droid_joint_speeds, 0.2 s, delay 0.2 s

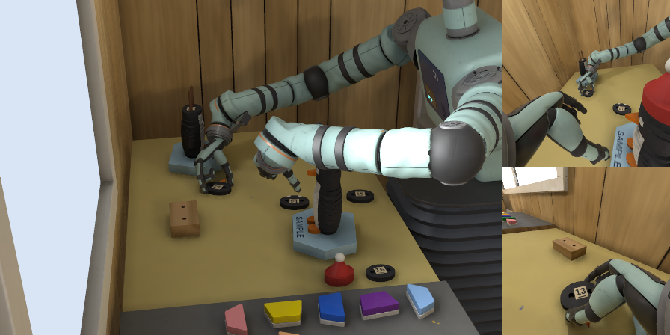R joints 59 38 -39 77 99 -58 31, 612 -58 12, -27 57 -78, 91 42 0, 34, tips 13 7 105, 13 71 106, 5 37 61. L joints 83 84 -71 105 151 -61 -1, 490 198 151, -39 -32 -87, -64 77 0, 44, tips 13 0 104, 13 -77 105, 5 -36 62. Torso joints 151. Base. Camera 625 1424 805, -6 -89 -45, -100 8 -2

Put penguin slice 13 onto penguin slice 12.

[0.06, 0.09, 0.00, 0.13, -0.02, -0.04, 0.21, 0.77, 0.001, 0.016, -0.001, -0.003, -0.006, -0.001, 0.000, 0.000, -0.006, 0.00, 0.01, 0.00, 0.01, 0.00, 0.00, 0.00, 0.45, 0.000, 0.000, 0.000, 0.000, 0.000, 0.000, 0.000, 0.000, 0.000, 0.000, 0.000, 0.000, 0.00]
